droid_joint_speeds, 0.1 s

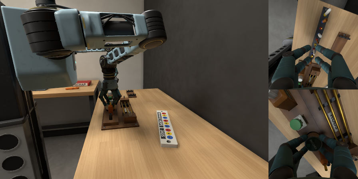R joints 97 7 -109 117 -92 71 -25, 280 37 63, 0 0 -100, 70 -72 0, 27, tips 19 -21 130, 19 22 130, -19 23 131, -19 -22 131. L joints 115 86 -114 121 -88 90 35, 383 361 150, 0 0 -100, 100 0 0, 10, tips 19 13 131, 19 -13 130, -19 -13 131, -19 13 131. Torso joints 673. Base. Camera 105 -625 309, 42 87 -25, 90 -43 -1

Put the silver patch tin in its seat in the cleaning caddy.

[-0.05, -0.02, -0.06, -0.03, -0.07, -0.04, 0.01, 0.89, 0.000, 0.000, 0.000, 0.000, 0.000, 0.000, 0.000, 0.000, 0.000, 0.000, 0.000, 0.000, 0.00, 0.00, 0.00, 0.00, 0.00, 0.00, 0.00, 0.91, 0.000, 0.000, 0.000, 0.000, 0.000, 0.000, 0.000, 0.000, 0.000, 0.000, 0.000, 0.000, 0.000, 0.000, 0.000, 0.00]
